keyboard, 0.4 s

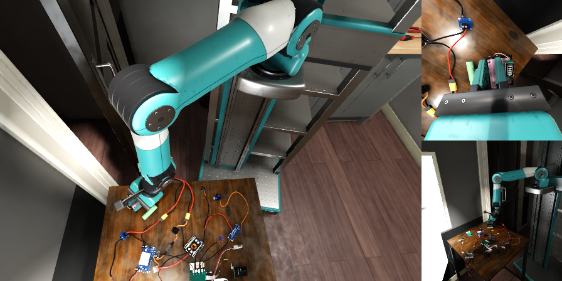R -200 735 194, -50 83 -25, -75 -28 60, 15. Camera 1462, 6 85 53, 100 -7 0

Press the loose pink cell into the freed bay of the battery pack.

> d2 f9 w2 k4 j3 x7
